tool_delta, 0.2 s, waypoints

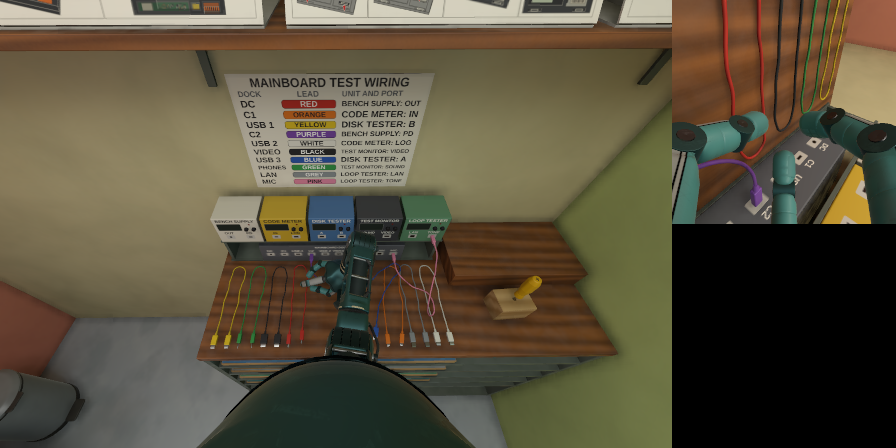R -82 751 393, -79 61 11, -50 -74 45, 29, tips 0 -23 152, 19 11 152, -20 11 153. Base. Head 0 50. Camera 837, 0 77 64, 100 0 0

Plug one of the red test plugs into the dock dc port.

R519505516516521475499t500500500i500500500m501499500 B500500500 E500499
